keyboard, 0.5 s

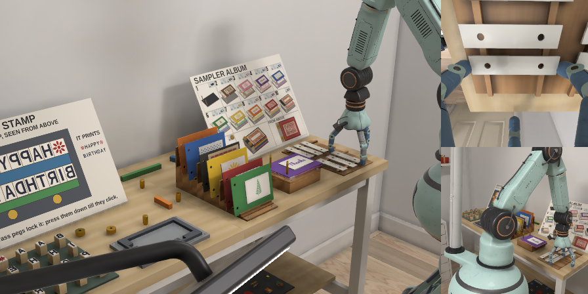R 426 795 1923, 6 100 7, -24 -5 97, 116, tips 0 -68 147, 58 35 147, -54 31 148. Base. Camera 821, 0 38 93, 100 -1 0

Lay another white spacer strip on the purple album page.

> a36 r74 s28 x16 thumb 0 1 0 index -1 -2 0 middle 1 0 0
